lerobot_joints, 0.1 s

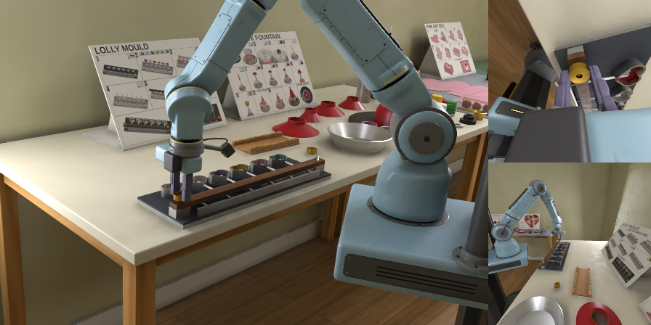R joints -7 38 17 114 -30 36 -28, 500 155 846, 0 0 -100, 84 -54 0, 27. Torso joints 491. Base. Camera 145 1149 1303, 22 -91 -34, -96 -26 7
{"j1.pos": -6.8, "j2.pos": 38.4, "j3.pos": 16.9, "j4.pos": 113.7, "j5.pos": -30.1, "j6.pos": 35.8, "j7.pos": -28.3, "grip.pos": 38, "t1.pos": 491.1, "forward.pos": 0.0, "left.pos": 0.0, "turn_left.pos": 0.0}

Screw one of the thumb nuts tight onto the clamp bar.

{"j1.pos": -11.9, "j2.pos": 38.3, "j3.pos": 10.4, "j4.pos": 112.3, "j5.pos": -22.0, "j6.pos": 35.6, "j7.pos": -8.8, "grip.pos": 29, "t1.pos": 491.1, "forward.pos": 0.1, "left.pos": 0.1, "turn_left.pos": 0.0}
